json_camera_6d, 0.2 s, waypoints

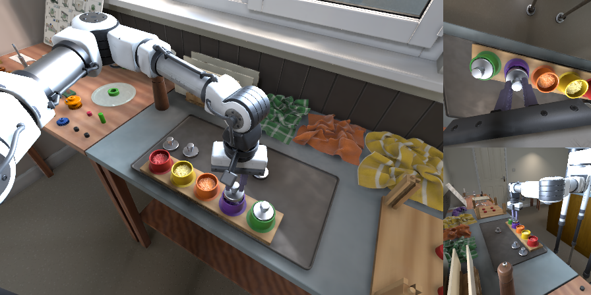R 32 90 565, -4 70 72, -100 -8 2, 21. Base. Camera 568, 4 -70 -72
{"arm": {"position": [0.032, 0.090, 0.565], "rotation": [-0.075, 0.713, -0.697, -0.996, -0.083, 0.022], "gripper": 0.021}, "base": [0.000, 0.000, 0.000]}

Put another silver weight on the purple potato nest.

{"arm": {"position": [0.031, 0.097, 0.572], "rotation": [-0.075, 0.713, -0.697, -0.996, -0.083, 0.022], "gripper": 0.016}, "base": [0.000, 0.000, 0.000]}
